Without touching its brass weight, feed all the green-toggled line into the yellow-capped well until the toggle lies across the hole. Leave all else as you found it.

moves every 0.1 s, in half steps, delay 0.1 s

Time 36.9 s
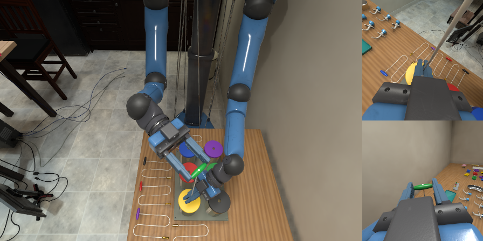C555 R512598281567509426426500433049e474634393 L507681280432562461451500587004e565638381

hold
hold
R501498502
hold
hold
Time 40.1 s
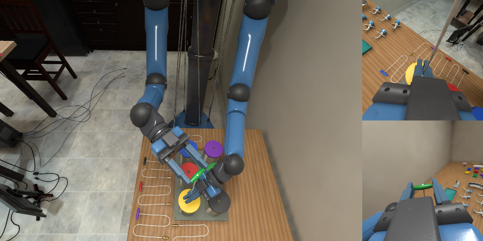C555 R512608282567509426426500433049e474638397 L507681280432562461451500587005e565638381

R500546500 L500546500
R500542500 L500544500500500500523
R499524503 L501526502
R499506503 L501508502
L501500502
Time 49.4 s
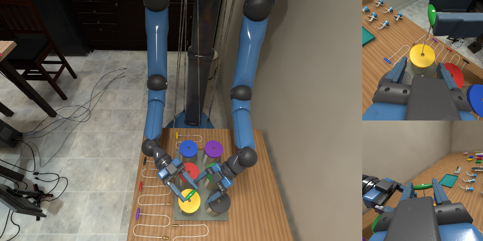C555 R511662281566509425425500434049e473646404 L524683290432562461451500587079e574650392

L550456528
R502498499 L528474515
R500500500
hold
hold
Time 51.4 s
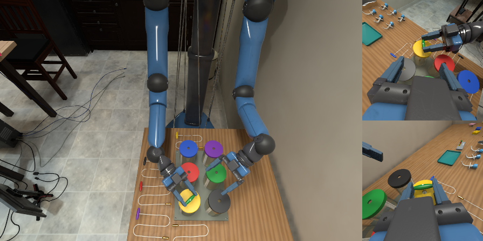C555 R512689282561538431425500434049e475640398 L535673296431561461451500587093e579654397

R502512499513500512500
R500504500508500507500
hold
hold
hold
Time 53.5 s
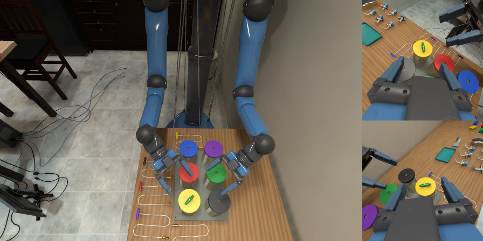C555 R503669292558547434425500434094e472651410 L535673296431561461451500587093e579654397

R500498500
hold
hold
hold
hold
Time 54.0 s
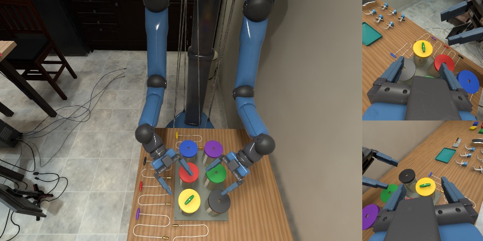C555 R503668292559547434425500434094e472651410 L535673296431561461451500587093e579654397

hold
hold
hold
hold
hold
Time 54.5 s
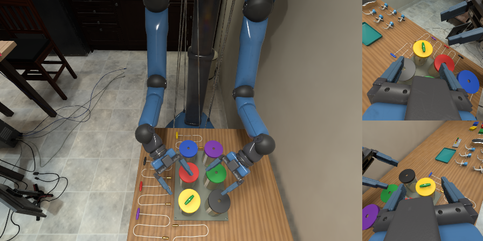C555 R503668292559547434425500434094e472651410 L535673296431561461451500587093e579654397

hold
hold
hold
hold
hold
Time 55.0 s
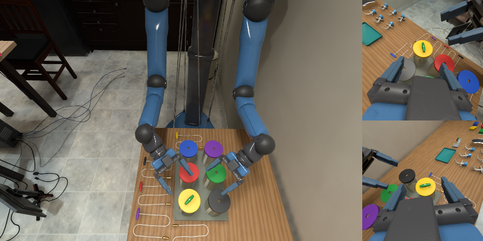C555 R503668292559547434425500434094e472651410 L535673296431561461451500587093e579654397

hold
hold
hold
hold
hold
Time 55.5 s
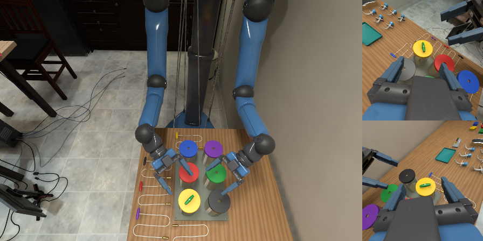C555 R503668292559547434425500434094e472651410 L535673296431561461451500587093e579654397

done
